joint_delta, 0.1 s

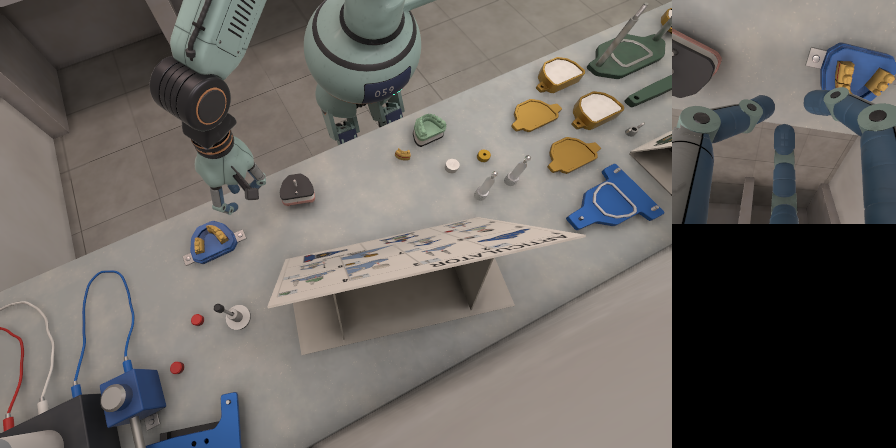R joints 57 32 89 8 52 45, 289 -474 112, 2 -5 -100, -29 -96 5, 24, tips 0 -17 146, 23 13 146, -15 9 147. Torso joints 259. Base. Camera 678 -425 706, -38 14 -91, 43 90 -5

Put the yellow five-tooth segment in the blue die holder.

R461431606504467502499i500500500m500500500 B500500500
